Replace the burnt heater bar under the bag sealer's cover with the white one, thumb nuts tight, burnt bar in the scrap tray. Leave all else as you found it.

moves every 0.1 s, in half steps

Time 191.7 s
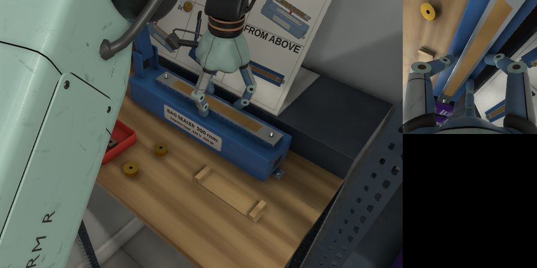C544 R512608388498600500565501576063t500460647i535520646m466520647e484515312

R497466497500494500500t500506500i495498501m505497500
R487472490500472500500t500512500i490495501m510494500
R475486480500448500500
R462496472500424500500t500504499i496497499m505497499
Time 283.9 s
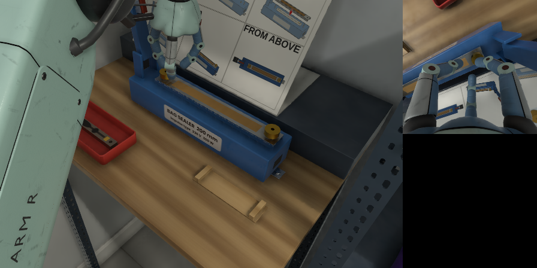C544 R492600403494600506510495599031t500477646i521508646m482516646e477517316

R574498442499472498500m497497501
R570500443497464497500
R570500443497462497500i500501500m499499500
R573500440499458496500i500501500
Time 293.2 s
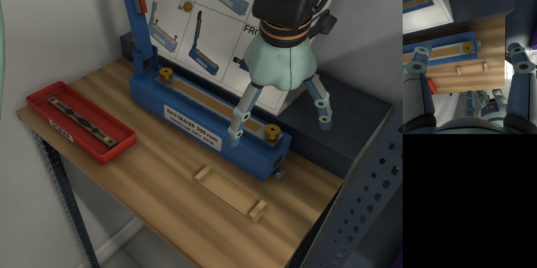C544 R530587357513597522517520403142t500418647i571541647m429541647e479490281

R472444452533500483500
R474446454533500483500
R476452457528500484500
R481464469521500487500
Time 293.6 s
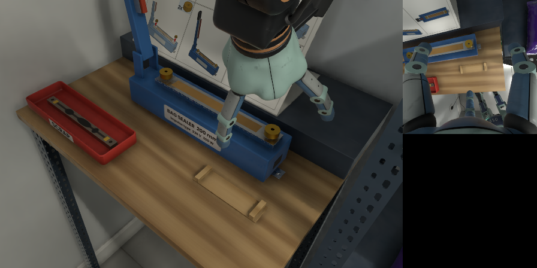C544 R525575348526587543521538410142t500418647i571541647m429541647e465482259

R487476479513500491500
R495488491
hold
R501500502500500500500
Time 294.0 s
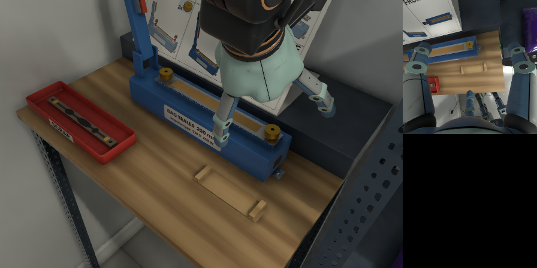C544 R524573346528584546522542412142t500418647i571541647m429541647e461481254

hold
hold
hold
hold
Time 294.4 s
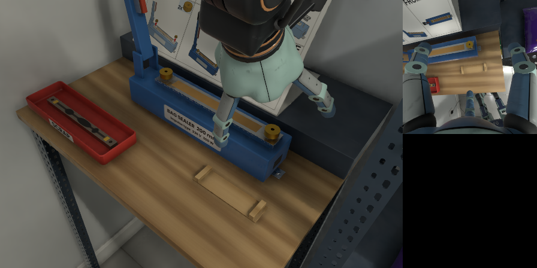C544 R524573346528584547522542412142t500418647i571541647m429541647e461481254

hold
hold
hold
hold
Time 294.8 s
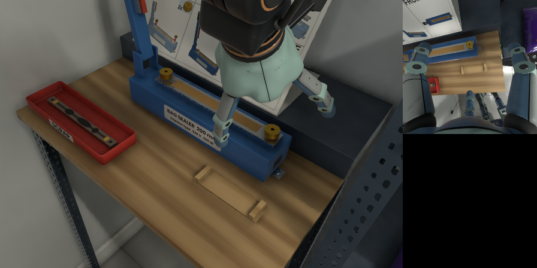C544 R524573346528584547522542412142t500418647i571541647m429541647e461481254

done
